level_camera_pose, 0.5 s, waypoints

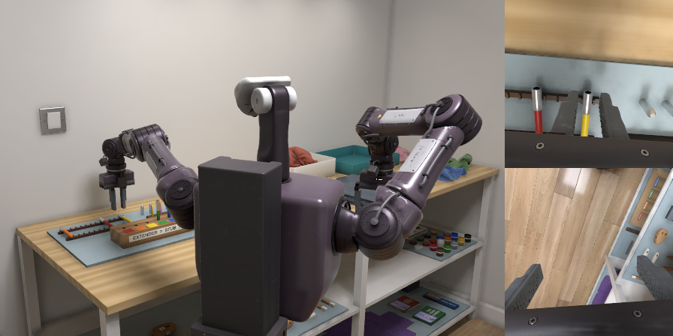R 364 480 1386, 0 100 0, -91 0 41, 110. L -467 565 1700, 0 100 0, 78 0 63, 24. Base. Camera 621, 0 24 97, 100 0 0
R591620597500600500409500541110 L383641675500600500578500563024 B500500500

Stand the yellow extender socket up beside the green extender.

L383649675500600500578500563024
